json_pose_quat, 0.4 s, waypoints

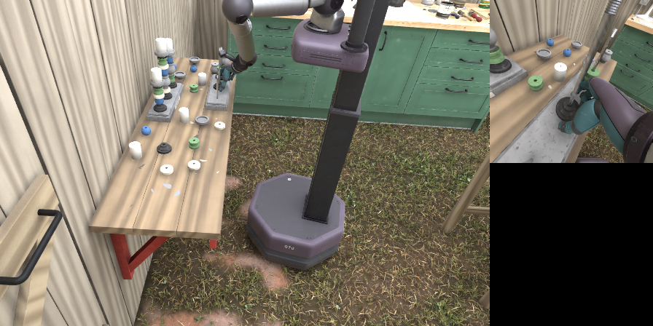R 480 -71 851, 36 19 -91, 47 -88 0, 43, tips 16 7 125, 15 86 125, 6 45 65, -10 42 57, -22 41 52. Base. Camera 32 1362 1625, 16 -75 -64, -97 -25 6
{"arm": {"position": [0.480, -0.071, 0.851], "rotation": [0.050, -0.948, -0.239, -0.202], "gripper": 0.043, "thumb": [0.016, 0.007, 0.125], "index": [0.015, 0.086, 0.125], "middle": [0.006, 0.045, 0.065], "ring": [-0.010, 0.042, 0.057], "little": [-0.022, 0.041, 0.052]}, "base": [0.000, 0.000, 0.000]}

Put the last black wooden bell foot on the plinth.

{"arm": {"position": [0.472, -0.073, 0.861], "gripper": 0.046, "thumb": [0.015, 0.005, 0.124], "index": [0.015, 0.088, 0.125], "middle": [0.006, 0.044, 0.073], "ring": [-0.010, 0.040, 0.063], "little": [-0.021, 0.040, 0.057]}}
